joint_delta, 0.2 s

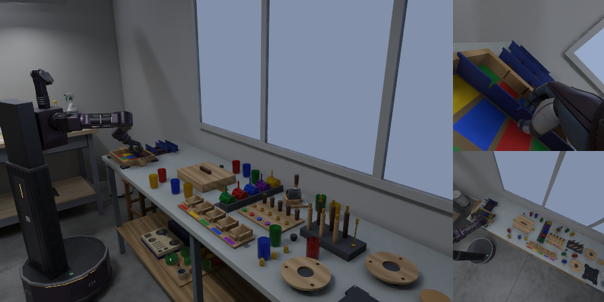R joints 93 48 -123 116 29 -70 112, 510 -197 40, 12 -3 -99, 93 -34 12, 20, tips 12 23 104, 20 56 105, 5 55 105, -8 34 55, -18 33 50. Torso joints 630. Base. Camera -908 -1891 732, 79 53 -31, 55 -83 -2

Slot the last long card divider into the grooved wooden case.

R510505504508510496492499t500500500i500499501m500500500r500500500l501499499 B500500500
